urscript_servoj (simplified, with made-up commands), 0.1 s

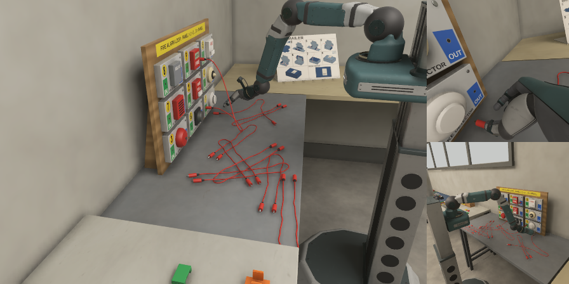R joints 25 79 82 -39 71, 698 -259 858, 76 27 -59, 26 -96 -11, 14, tips 15 27 124, 15 67 126, 6 44 74. Torso joints 796. Base. Camera 155 1236 1442, 34 -83 -45, -93 -36 -4
servoj([0.4399, 1.3792, 1.4359, -0.6722, 1.2454])
rq_move(219)
set_thumb([0.015, 0.027, 0.124])
set_index([0.015, 0.067, 0.126])
set_middle([0.006, 0.044, 0.074])
set_torso([0.796])
set_base([0.000, 0.000, 0.0000])

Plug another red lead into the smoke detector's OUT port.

servoj([0.4382, 1.4299, 1.4380, -0.7905, 1.1847])
rq_move(216)
set_base([0.000, 0.000, -0.0002])
